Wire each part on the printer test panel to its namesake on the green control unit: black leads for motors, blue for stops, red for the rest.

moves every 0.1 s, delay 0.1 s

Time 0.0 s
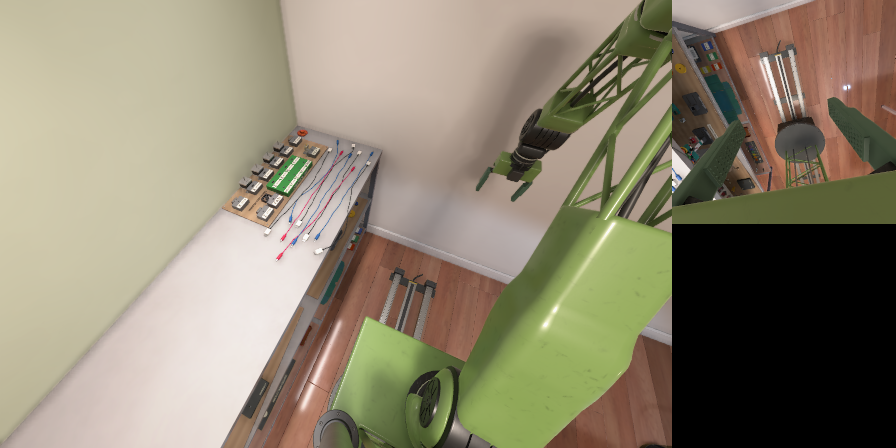C555 R637660393500600500591500458104e608499338 E525555

hold
R502502512
R505506531
R508510543
R508511546
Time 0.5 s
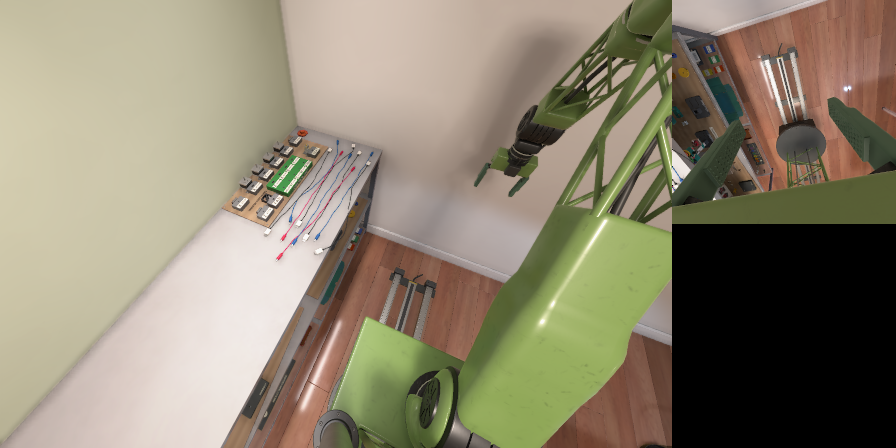C555 R638661401500600500591500458104e608502341 E525555

R508509545
R508509546
R506507533
R502503514
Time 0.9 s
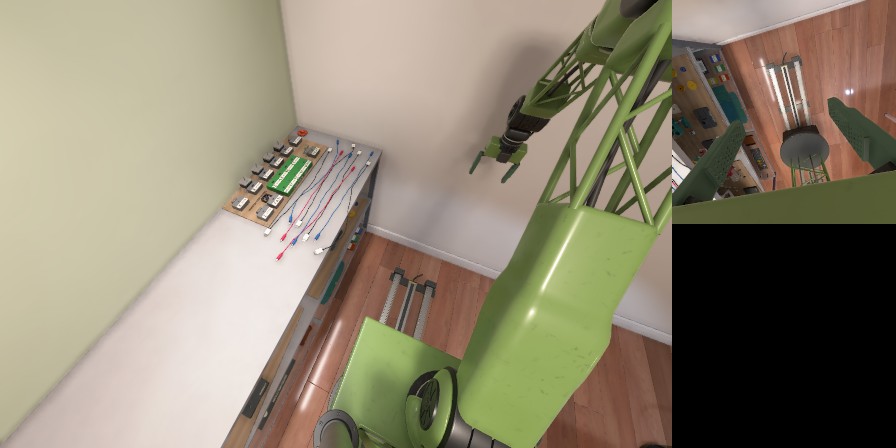C555 R642666421500600499591500458104e610513353 E525555

R500499502
hold
hold
hold
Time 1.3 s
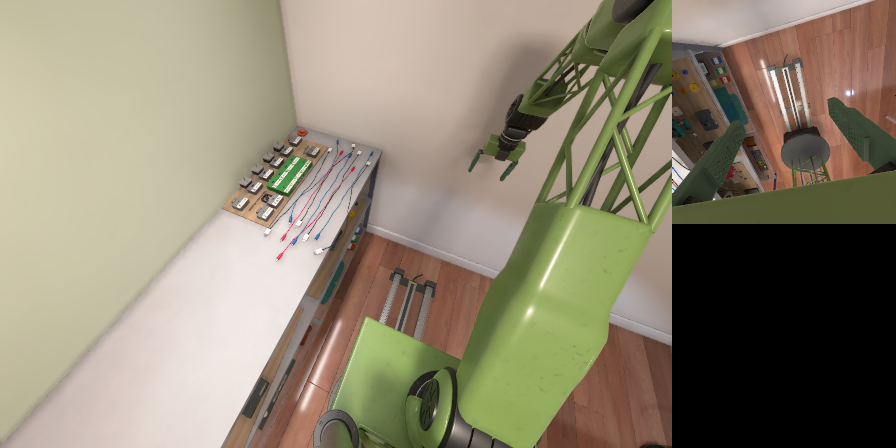C555 R642666423500600500591500458104e610515355 E525555

R500500500 B500500501
B501500506
B503500515
B505500525
B507500535
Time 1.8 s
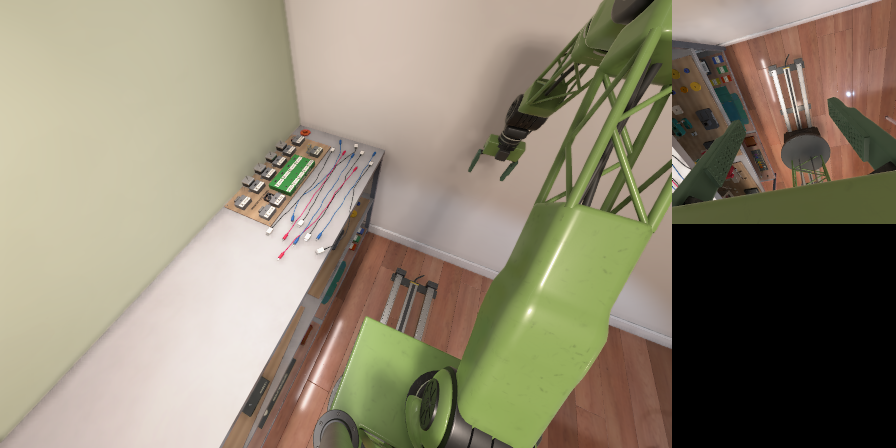C555 R642666423500600500591500458104e610515355 E525555

B509499544
B510499552
B512499560
B513498566
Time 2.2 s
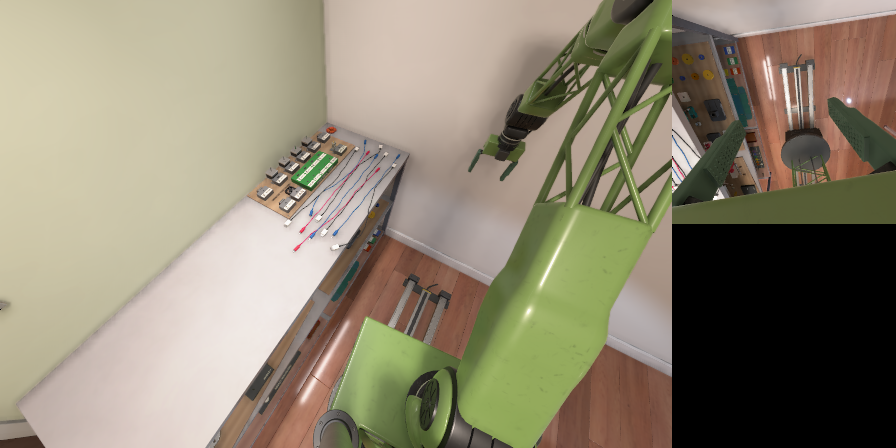C555 R642666423500600500591500458104e610515355 E525555

B515497571
B515496575
B516495578
B515494579
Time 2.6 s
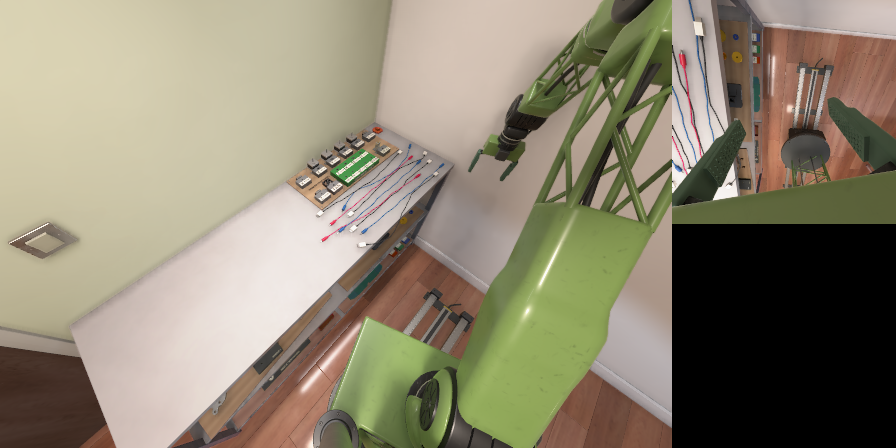C555 R642666423500600500591500458104e610515355 E525555

B515493579
B515493577
B513492575
B511491571
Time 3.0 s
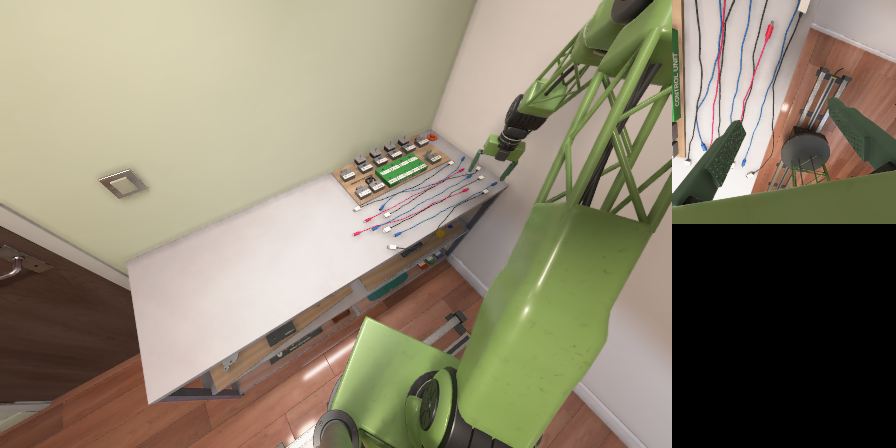C555 R642666423500600500591500458104e607515357 E525555

B511492566
B510492560
B507492553
B506494544
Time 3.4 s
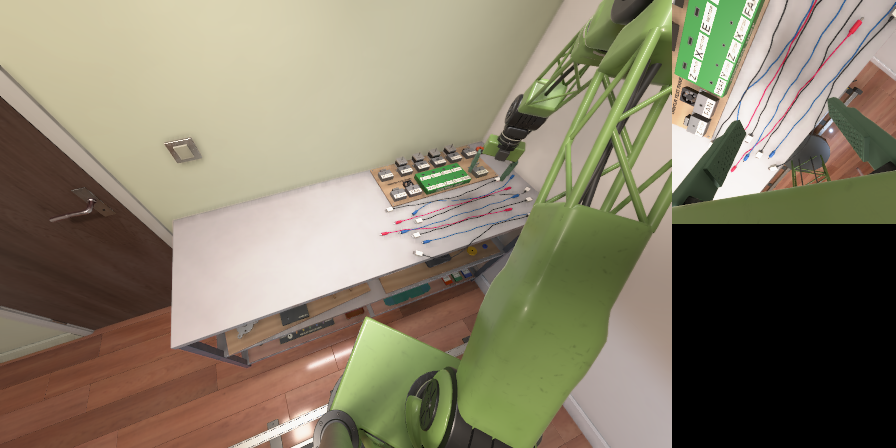C555 R642666422500600500591500458104e610515354 E525555

B505496535
B503496526
B501497516
B501499507
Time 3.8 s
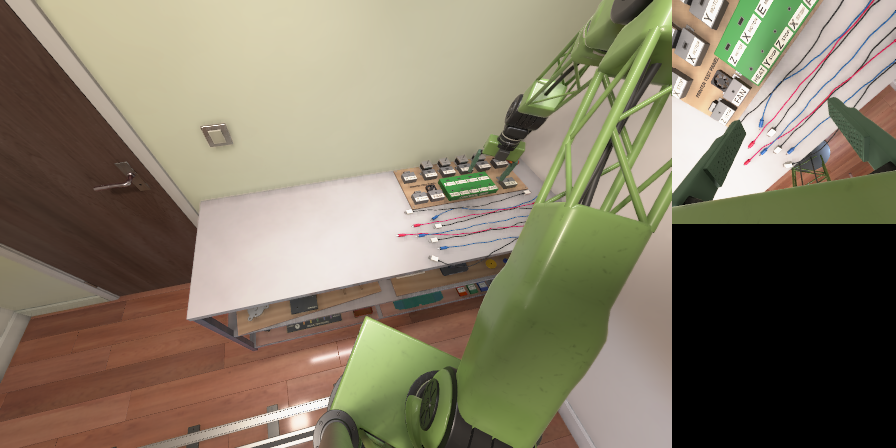C555 R642666422500600500591500458104e609515355 E525555

hold
hold
hold
hold
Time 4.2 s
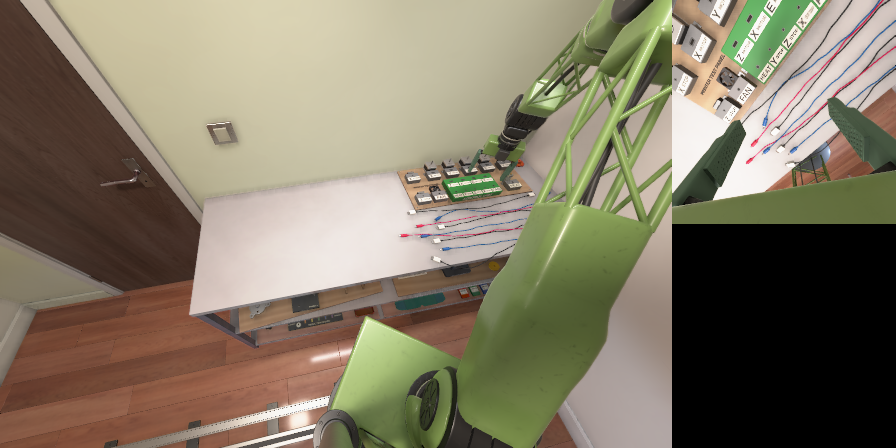C555 R642666423500600500591500458104e610515355 E525555

hold
hold
hold
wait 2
Re499502497
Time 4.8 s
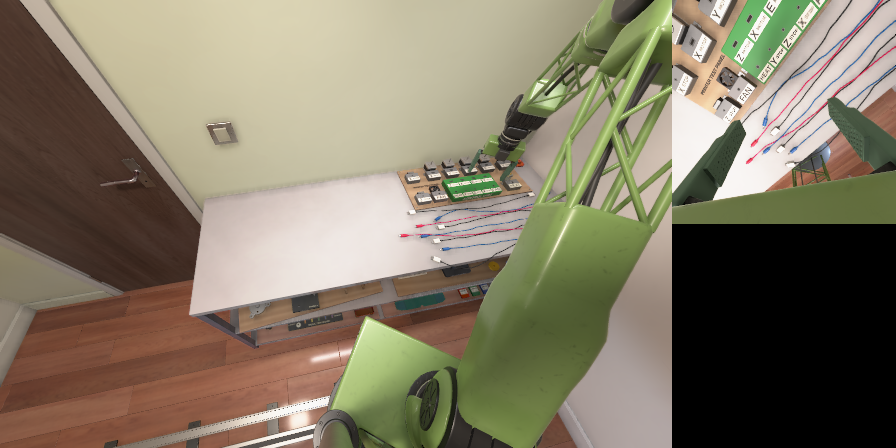C555 R642666423500600500591500458104e610515355 E525555

hold
R500499500e498504495
Re497504494
Re497505494
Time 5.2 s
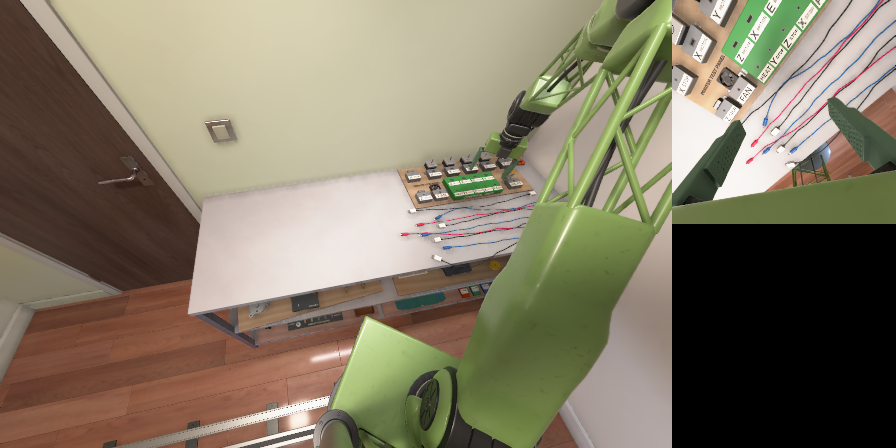C555 R642663423500600500591500458104e609513354 E525555

Re497505494
Re497507493
R500500500e496508492
R500499500e496508492
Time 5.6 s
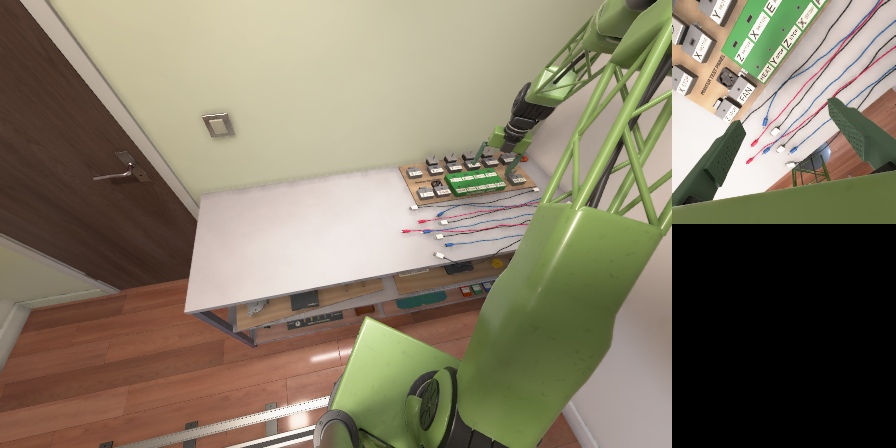C555 R642657423500600500591500458104e608509351 E525555

Re496508492
Re496509491
Re496511491
Re496511491
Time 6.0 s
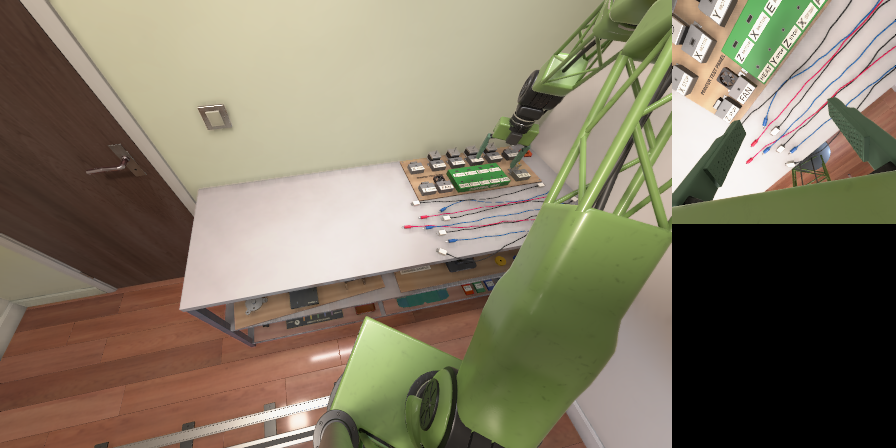C555 R642649423500600500591500458104e606506347 E525555

Re496510491
Re496511491
Re496512491
Re496512491
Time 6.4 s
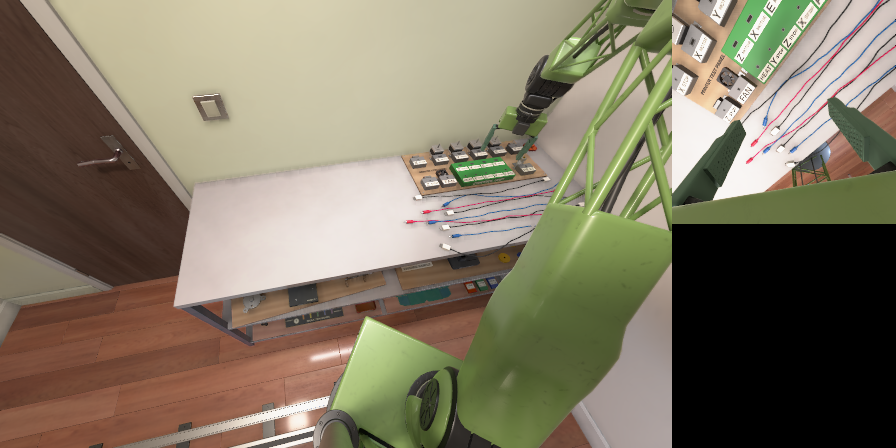C555 R642640423500600500591500458104e605501343 E525555

Re496512491
Re496512491
Re496513492
Re496513492
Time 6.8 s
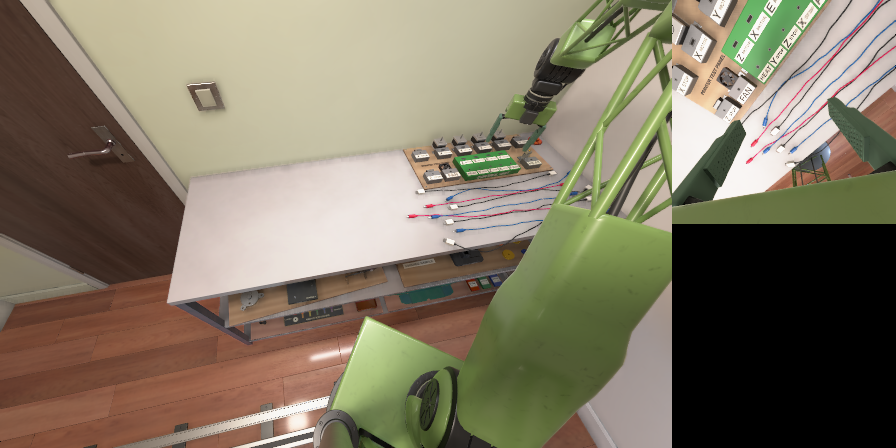C555 R642630423500600500591500458104e603497339 E525555

Re496513492
Re496513492
Re496513492
Re496513492
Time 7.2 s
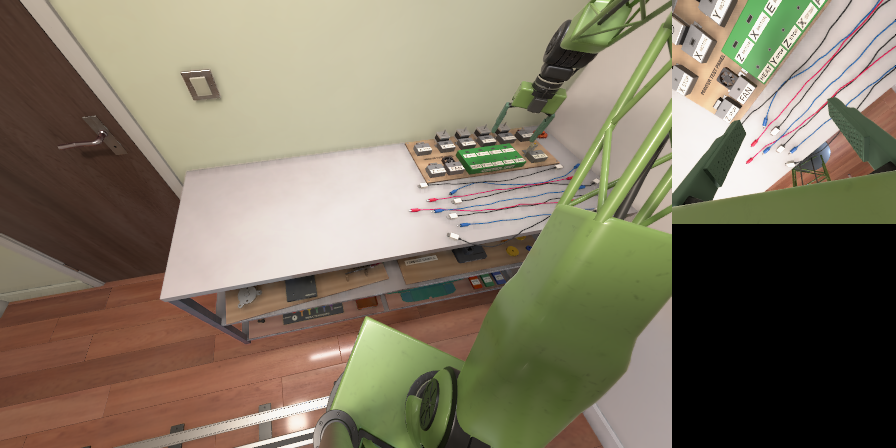C555 R642622423500600500591500458104e601495336 E525555

Re496514492
Re497515493
R500501500e497515493
Re497513494
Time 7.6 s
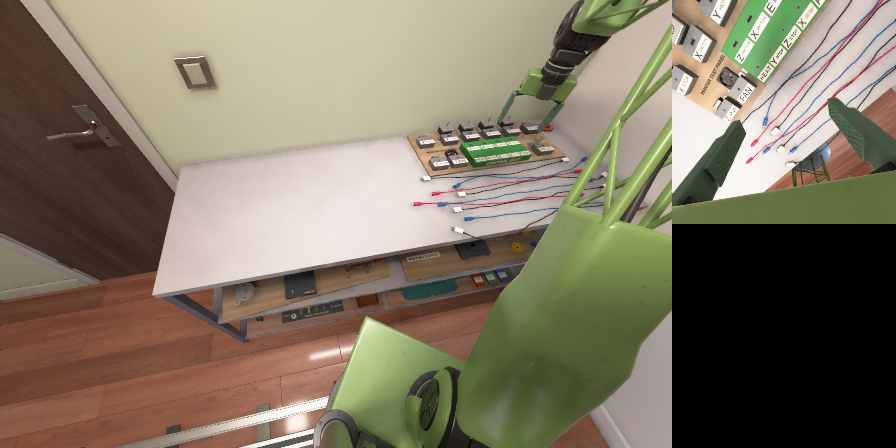C555 R642612423500600500591500458104e599491332 E525555

Re498511495
Re498509496
R500501500e499508497
Re499506498
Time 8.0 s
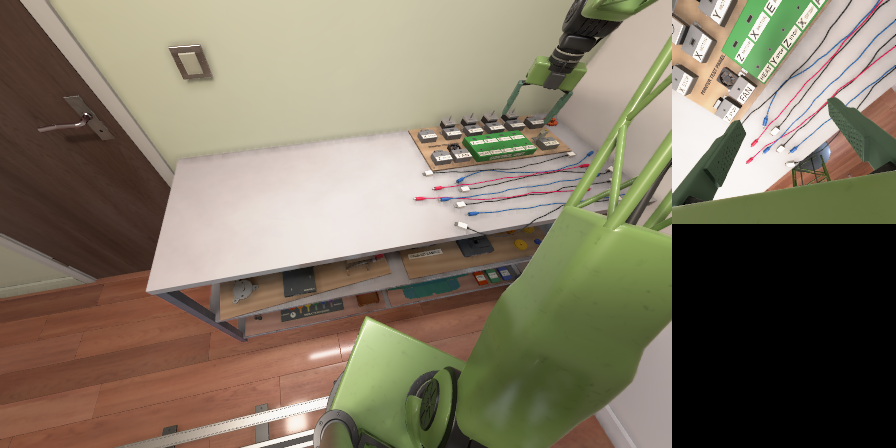C555 R642606423500600500591500458104e598489330 E525555

R500501500e499505498
Re499504499
hold
hold
